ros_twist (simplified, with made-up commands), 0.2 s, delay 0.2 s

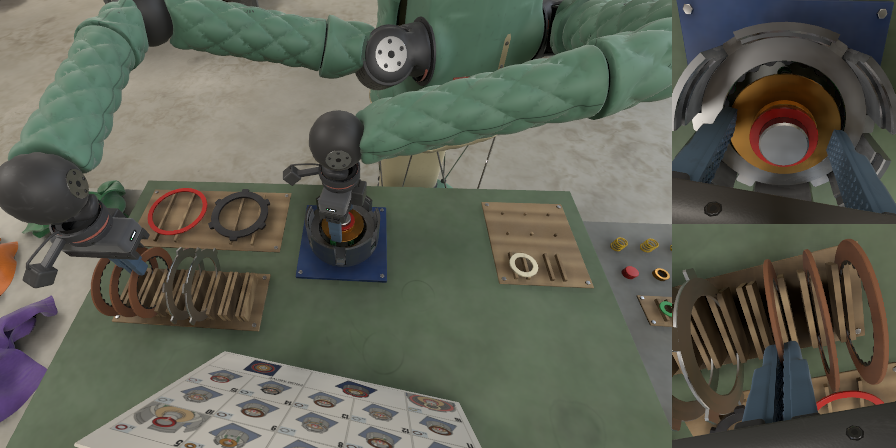R 492 -836 131, 0 0 -100, -31 -95 0, 3. L 458 -458 83, 0 0 -100, -87 50 0, 72. Camera 839 -536 629, -56 10 -82, 24 97 -5

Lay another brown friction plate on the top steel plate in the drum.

right_twist: {linear: {x: 0.002, y: -0.002, z: 0.101}, angular: {x: 0.01, y: 0.01, z: 0.00}}
right_gripper: {position: 0.000}
left_twist: {linear: {x: 0.005, y: -0.006, z: 0.082}, angular: {x: -0.04, y: 0.04, z: 0.00}}
left_gripper: {position: 0.072}
